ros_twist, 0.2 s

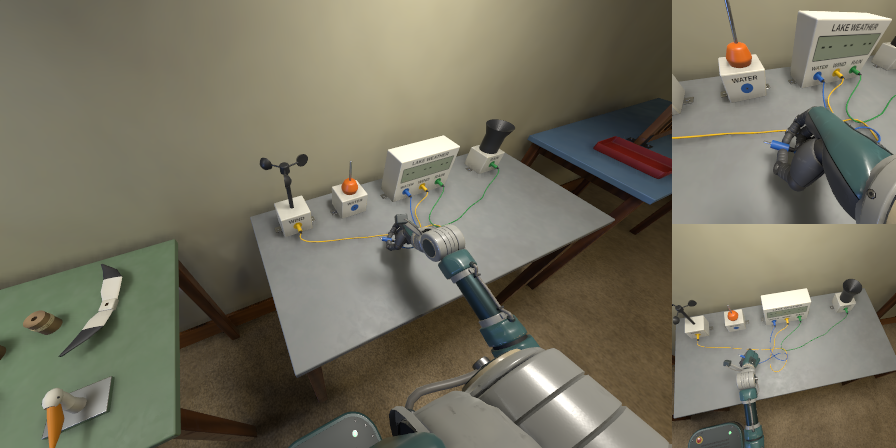R 487 -372 44, 32 40 -86, 76 -64 -2, 1, tips 18 34 106, 19 56 107, 7 45 63, -10 43 56, -22 41 51. Base. Head -24 48. Camera 123 -37 647, 61 -27 -74, -41 -91 0

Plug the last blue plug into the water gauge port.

twist: {linear: {x: 0.124, y: 0.037, z: -0.001}, angular: {x: -0.02, y: 0.01, z: -0.97}}
gripper: {position: 0.000}
thumb: {thumb_x: 0.001, thumb_y: 0.001, thumb_z: 0.000}
index: {index_x: -0.001, index_y: 0.005, index_z: 0.000}
middle: {middle_x: 0.000, middle_y: 0.000, middle_z: 0.000}
ring: {ring_x: 0.000, ring_y: 0.000, ring_z: 0.000}
little: {little_x: 0.000, little_y: 0.000, little_z: 0.000}
cmd_vel: {linear: {x: 0.000, y: 0.000}, angular: {z: 0.00}}
head: {pan: 0.00, tilt: 0.00}
